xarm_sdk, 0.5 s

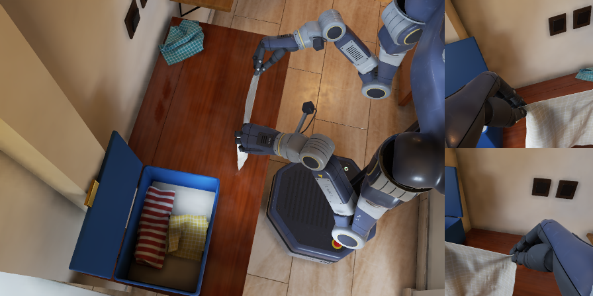R 422 -102 238, 30 57 -77, 95 -12 28, 0, tips 15 46 125, 23 53 127, 3 46 125, -12 47 122, -28 49 110. L 422 99 239, 35 -38 -86, -94 -14 -32, 0, tips 14 -42 125, 21 -51 126, 3 -48 126, -13 -47 121, -28 -49 109. Base. Camera 401 558 1233, 7 -37 -93, -97 -23 2
right.set_servo_cartesian([422.5, -102.4, 238.1, 159.9, -35.1, 94.6])
right.set_gripper_position(0)
right.move_thumb(15.3, 46.4, 124.7)
right.move_index(22.9, 53.0, 126.5)
right.move_middle(2.7, 46.2, 125.3)
right.move_ring(-12.4, 47.0, 121.7)
right.move_little(-27.9, 48.6, 109.6)
left.set_servo_cartesian([422.3, 99.2, 239.5, -159.6, -23.9, -90.0])
left.set_gripper_position(0)
left.move_thumb(14.0, -42.0, 124.6)
left.move_index(21.0, -50.9, 125.8)
left.move_middle(3.3, -48.2, 125.9)
left.move_ring(-12.7, -47.2, 121.1)
left.move_little(-27.7, -48.6, 109.2)
base.move(0.0, 0.0, 0.0)

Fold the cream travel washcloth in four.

right.set_servo_cartesian([453.8, -101.0, 199.5, 160.1, -35.2, 94.5])
right.move_thumb(19.4, 78.4, 108.5)
right.move_index(18.5, 30.4, 116.3)
right.move_middle(4.6, 37.5, 120.6)
right.move_ring(-12.4, 47.8, 121.7)
right.move_little(-27.9, 49.1, 109.5)
left.set_servo_cartesian([452.1, 101.2, 198.4, -159.9, -23.9, -89.9])
left.move_thumb(19.5, -74.0, 108.5)
left.move_index(19.0, -32.4, 117.3)
left.move_middle(4.8, -38.3, 120.4)
left.move_ring(-12.6, -47.6, 121.1)
left.move_little(-27.7, -49.3, 109.2)
base.move(0.0, 0.1, 0.0)
